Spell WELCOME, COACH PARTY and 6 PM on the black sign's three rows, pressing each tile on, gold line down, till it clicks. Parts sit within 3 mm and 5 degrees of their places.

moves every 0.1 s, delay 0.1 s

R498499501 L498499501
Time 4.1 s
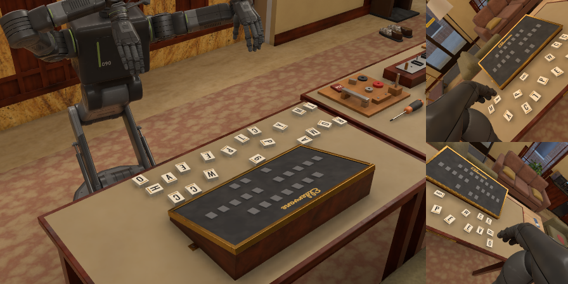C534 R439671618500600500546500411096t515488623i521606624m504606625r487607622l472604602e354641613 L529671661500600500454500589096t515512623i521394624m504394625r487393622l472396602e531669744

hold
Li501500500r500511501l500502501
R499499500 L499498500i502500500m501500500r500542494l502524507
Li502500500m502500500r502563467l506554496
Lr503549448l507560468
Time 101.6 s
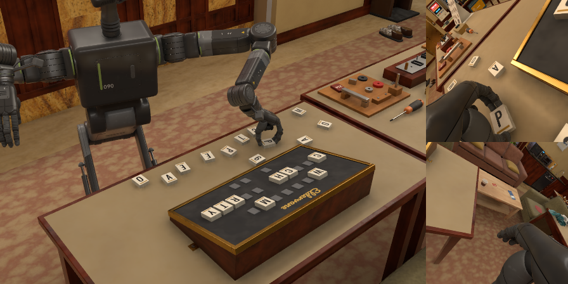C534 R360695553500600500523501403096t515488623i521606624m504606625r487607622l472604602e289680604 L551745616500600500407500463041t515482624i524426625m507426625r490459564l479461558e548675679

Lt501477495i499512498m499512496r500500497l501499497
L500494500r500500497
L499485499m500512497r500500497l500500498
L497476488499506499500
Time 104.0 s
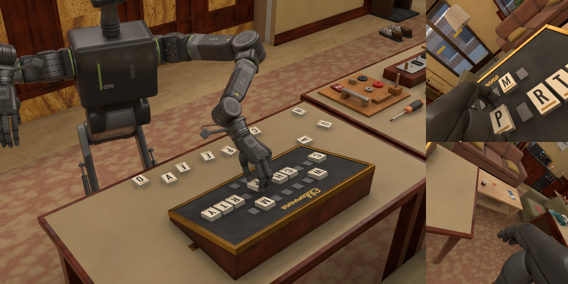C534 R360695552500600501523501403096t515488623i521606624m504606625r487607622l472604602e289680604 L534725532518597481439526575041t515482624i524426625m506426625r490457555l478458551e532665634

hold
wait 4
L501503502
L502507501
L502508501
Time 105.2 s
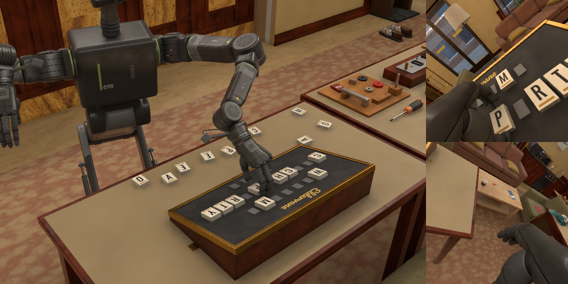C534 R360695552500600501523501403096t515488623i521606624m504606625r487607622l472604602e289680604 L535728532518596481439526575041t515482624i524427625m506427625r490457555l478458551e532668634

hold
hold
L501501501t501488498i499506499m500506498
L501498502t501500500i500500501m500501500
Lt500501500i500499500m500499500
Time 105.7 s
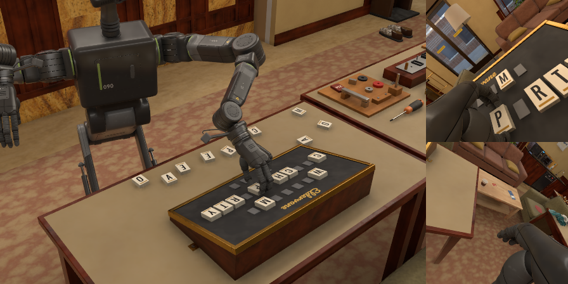C534 R360695552500600501523501403096t515488623i521606624m504606625r487607622l472604602e289680604 L535728532518596481439526575041t515483624i524426625m506426625r490457555l478458551e532668634

Lt500501500i500499500m500498500
Lt499501500i500498500m500498500
L500497502t500502500i500497500m500497500
L499490503t500508500i500492500m500492500r500501504l500501503
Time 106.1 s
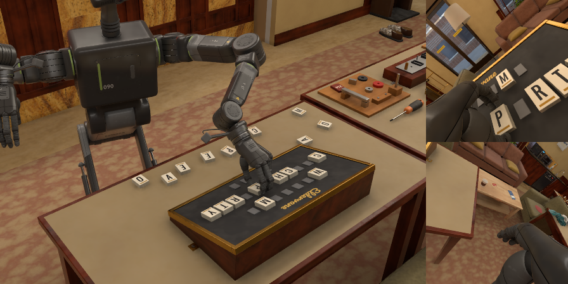C534 R360695552500600501523501403096t515488623i521606624m504606625r487607622l472604602e289680604 L535728532518597481439526575046t515485624i524424626m507424626r490457555l478458551e532668634

L497484505t500509500i500489500m500489500
L492487511503501503500r500502506l501502506
L488495517505501506500r500501504l500501503e503491508
L486503519507501507500r500500504l500500503
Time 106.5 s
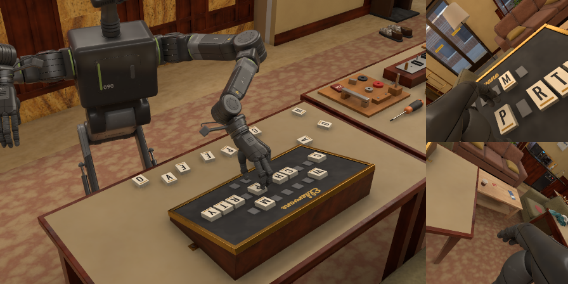C534 R360695552500600501523501403096t515488623i521606624m504606625r487607622l472604602e289680604 L533724535515597483439523576065t515493624i524413626m507413626r490459561l478460556e533666636

L488508518506500507500r500500502l500500502
L493511510504500504500r500500502
L499513503502500502500r500500502l501500501
L503516498r500500502l501500501
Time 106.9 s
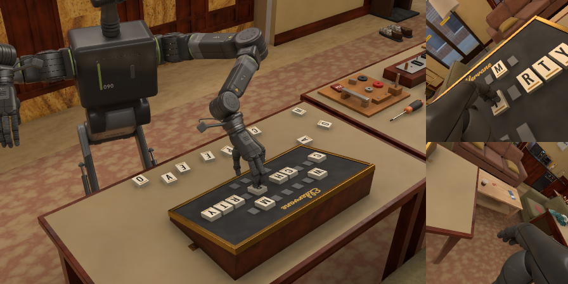C534 R360695552500600501523501403096t515488623i521606624m504606625r487607622l472604602e289680604 L528727540508599490438513577066t515494624i524413626m506413625r490459564l478460558e534665638

L504523497
L504524498r500501501l500501501
Li501497500m500497501
hold
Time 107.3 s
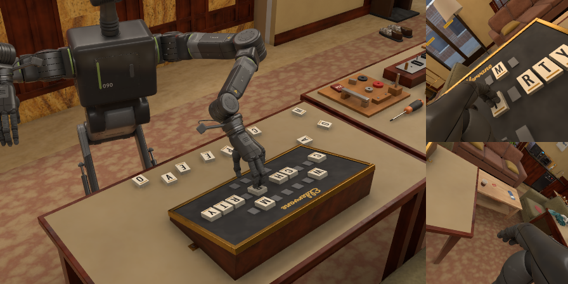C534 R360695554500600500523500403096t515488623i521606624m504606625r487607622l472604602e289680604 L529728540510599486438517577064t515494624i523415625m506415624r490460566l479461559e534666638

Li501496500m501496501
L503522500i501495501m501494502
L502515502i502494501
L499502504i502493501m501493502e499494501
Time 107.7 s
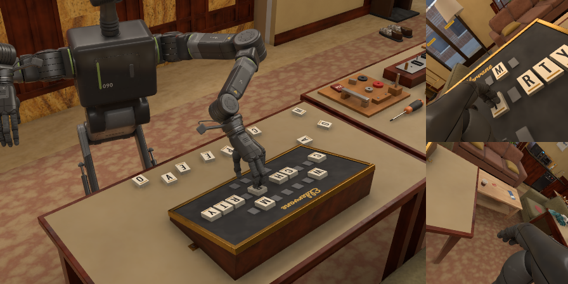C534 R360695553500600500523500403096t515488623i521606624m504606625r487607622l472604602e289680603 L529728540510598485438518577064t515494624i523416625m506416624r490460566l478461560e534667638

L496491510506501503500i502493501m501493502e501487507
L491484518505502502500
L483482530503504502500i499501500m500499500
L476488542503506502500i499504500m500503499
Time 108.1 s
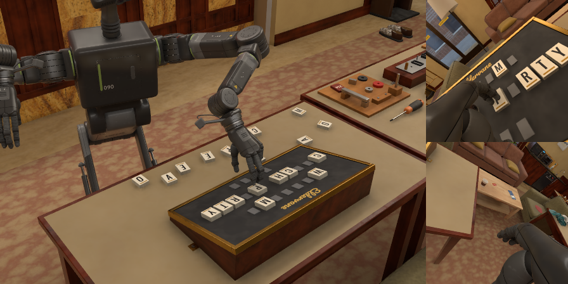C534 R361695552500600501523501403096t515488623i521606624m504606625r487607622l472604602e289680604 L526724544508599491439512579071t515494624i525408626m507408626r490460566l478461560e535663640

L474497550503507502500m500504499e513495531
L474504551504508502500e512497531
L474508549504507502500i500501500e511502528
L474510550504507502500e510506527
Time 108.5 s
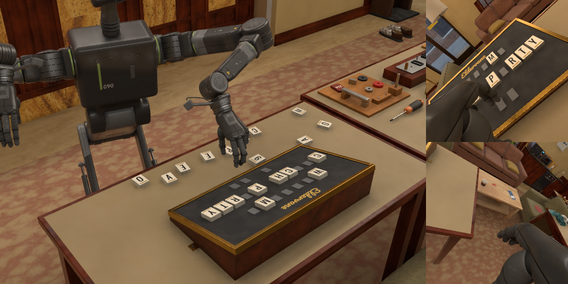C534 R360695553500600500523501403096t515488623i521606624m504606625r487607622l472604602e289680604 L515724564505600494447507585067t515494624i524412626m507412625r490460566l478461560e540661653

L475511549503507502500e509505527
L475513549503506502500e509506526
L477516546503506502500e507508522
L479520541503506502500
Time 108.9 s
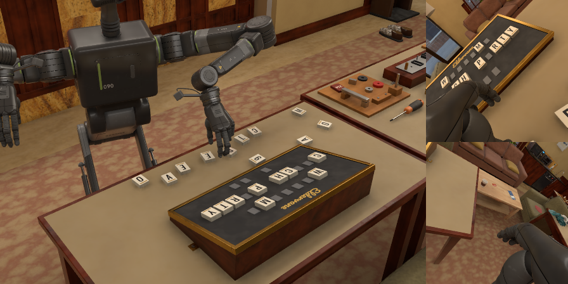C534 R360695552500600500523501403096t515488623i521606624m504606625r487607622l472604602e289680604 L504729584502600498455503589067t515494624i524412626m507412625r490460566l478461560e544663664

L484520531502504502500
L491518519
L497512508
L499506502
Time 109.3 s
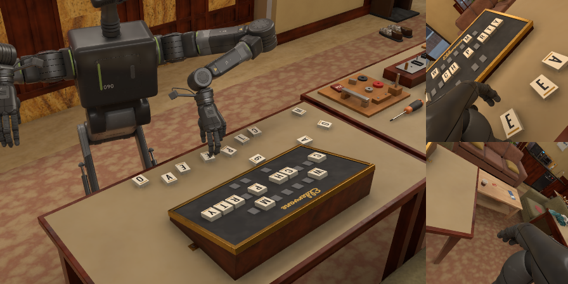C534 R360695553500600500523501403096t515488623i521606624m504606625r487607622l472604602e289680604 L499736595500600499459501591067t515494624i524412626m507412625r490460566l478461560e546668669

hold
hold
hold
L500499500500501500500
L500501500t500497500i500501500m500503500
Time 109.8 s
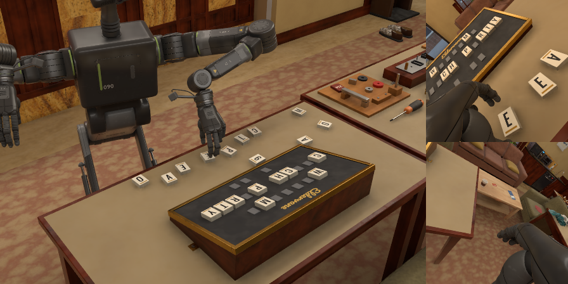C534 R360695552500600500523501403096t515488623i521606624m504606625r487607622l472604602e289680604 L498737595500600500459500591067t515494624i524412626m507412625r490460566l478461560e546669669

L500508499t500495500i500504500m500505500
L500515498t500495500m500505500
L500516499t500495500i500504500m500505500
L500513500t500496500i500504500m500505500
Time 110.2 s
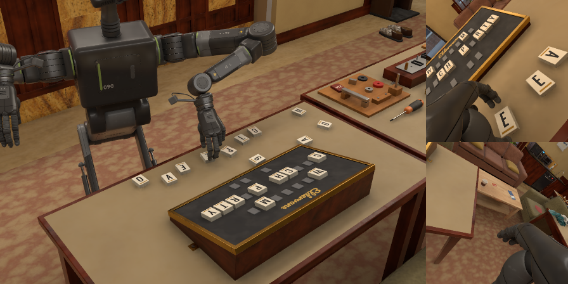C534 R360695553500600500523501403096t515488623i521606624m504606625r487607622l472604602e289680604 L498741595500600500460500592058t515490624i524416626m507417625r490460566l478461560e546670668

L501508500t500496500i500504500m500505500
L501504500t500496500i500505500m500505500
L500502500t500496500i500505500m500505500
Lt500496500i500505500m500505500
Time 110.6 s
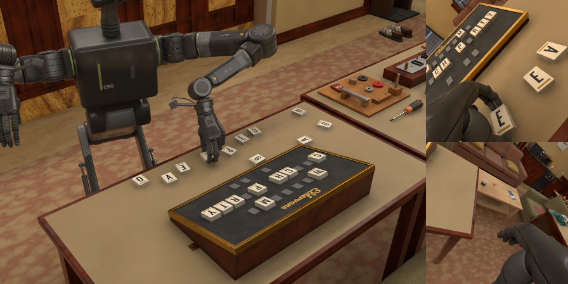C534 R360695552500600500523501403096t515488623i521606624m504606625r487607622l472604602e289680604 L498744595500600500460500592047t515485624i524421626m507424625r490460566l478461560e546672666

Lt500496500i500506500m500502500
Lt500501500i500506500m500499500
Lt500497499i500503499m500502499
L501500501t501487498i499506498m499507498r500499498l501500498
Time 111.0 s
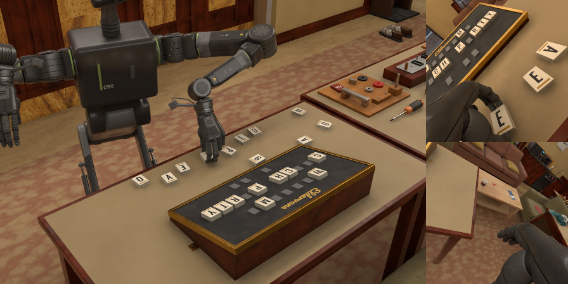C534 R360695552500600500523501403096t515488623i521606624m504606625r487607622l472604602e289680604 L498745594500600500460500592044t515485624i524426626m507425625r490460566l478461560e546672666

Lt502477496i499509498m499511497r500500497
Lt502475495i499511498m499511497r500500497l501499497
Lm500511497r500500497
L500494500i498512498r500500497l501500498e500494501
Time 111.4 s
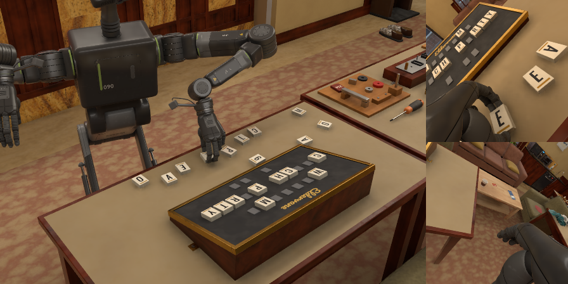C534 R360695553500600500523501403096t515488623i521606624m504606625r487607622l472604602e289680604 L498745595500600500460500592041t515482624i524427625m506427625r490460563l479461557e547672666

L500485500r500500497l500500498e500491503
L509476494499499499500r500500497l500500498e498487507
L524473483498497498500e499491509
L536473472497495498500r500499497l500499498e500492509
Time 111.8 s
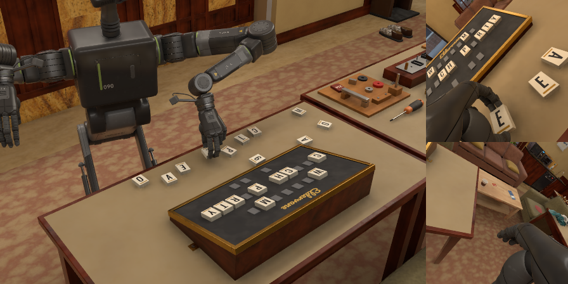C534 R360695552500600501523501403096t515488623i521606624m504606625r487607622l472604602e289680604 L501738593501600499459501591041t515482624i523427626m506427625r490460560l479460554e546669668

L542476468497495498500e499495504
L543480467497495497500e499494500
L544481467496495497500r499499499l500499498
L544483467496496497500
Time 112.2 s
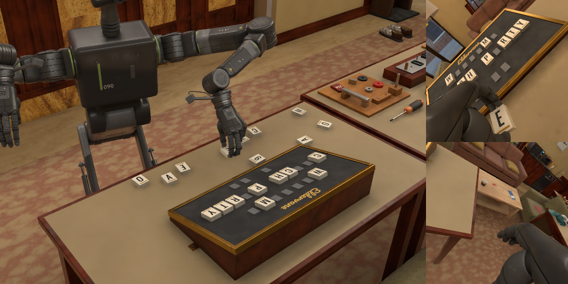C534 R360695552500600500523501403096t515488623i521606624m504606625r487607622l472604602e289680604 L518729580505600495453506588041t515482624i523427626m506427625r490459557l479459552e546666670

L544484467496496496500
L544485466496495496500r500499499e496494485
L544486466496495497500
L545487466495495497500
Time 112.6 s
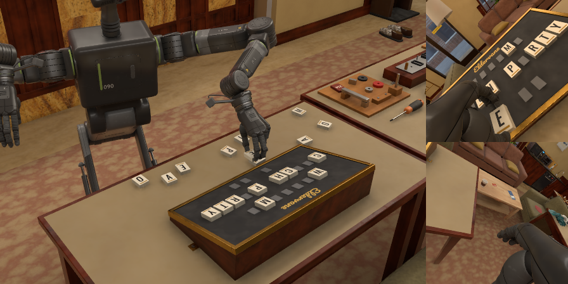C534 R360695552500600500523501403096t515488623i521606624m504606625r487607622l472604602e289680604 L536723565509599491448513584041t515482624i523427626m506427625r490458556l478459551e545665666

L545489467495495497500
L545490466495495497500e493499476
L545491466496495497500
L543494467496495497500
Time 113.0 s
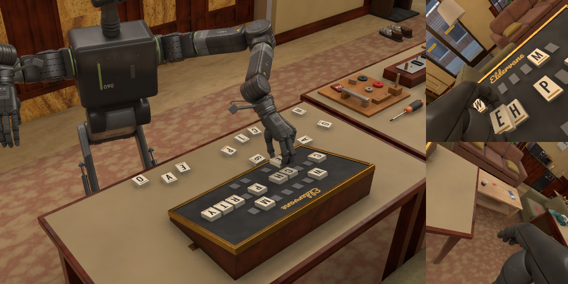C534 R361695552499600501523501403096t515488623i521606624m504606625r487607622l472604602e289680604 L555718551513598486443520580041t515482624i523427626m506427625r490458556l478459551e543664657

L540499469496496498500
L531504475496497498500
L520507485
L509506493
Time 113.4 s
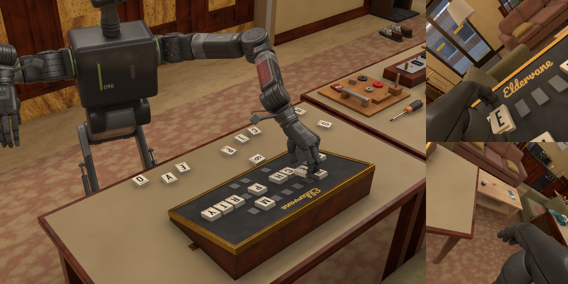C534 R361695552499600501523501403096t515488623i521606624m504606625r487607622l472604602e289680604 L570719539517597482439524576041t515482624i523427626m506427625r490458556l478459551e539667646

L503503498
hold
hold
hold
L500499501
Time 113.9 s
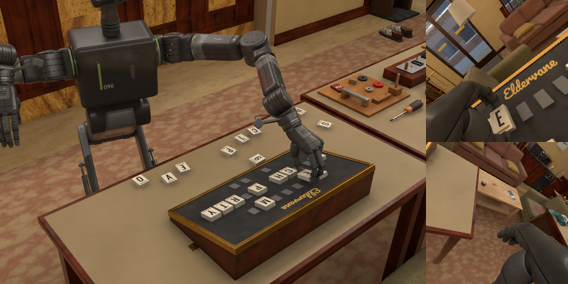C534 R360695552500600501523501403096t515488623i521606624m504606625r487607622l472604602e289680604 L571720538517597482439525575041t515482624i523427626m506427625r490458556l478459551e538669643

L500499501
L500502501500501500500
L500505501500501499500
L501507500500501499500
L501506500
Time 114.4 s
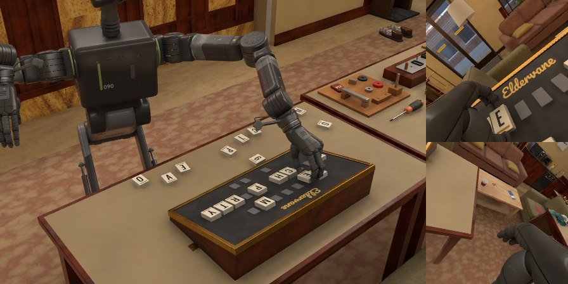C534 R360695552500600501523501403096t515488623i521606624m504606625r487607622l472604602e289680604 L572722538518597482440525576041t515482624i523427626m506427625r490458556l478459551e538670643

L501505500t500476495i499511498r500499500e499501497
L501504500e498498498
L501503500e499501497
Le500503498
